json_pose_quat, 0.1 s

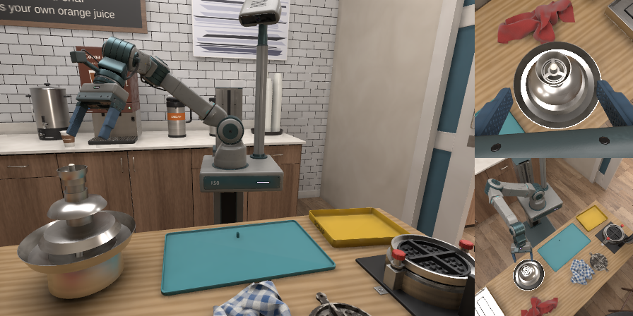R 545 -357 1157, 49 -24 -84, -44 -90 0, 94. Camera 1165 -52 1254, -97 7 -25, 7 100 1
{"arm": {"position": [0.545, -0.357, 1.157], "rotation": [0.064, 0.933, -0.217, 0.279], "gripper": 0.094}}

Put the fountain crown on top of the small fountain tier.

{"arm": {"position": [0.541, -0.354, 1.165], "rotation": [0.064, 0.934, -0.216, 0.278]}}
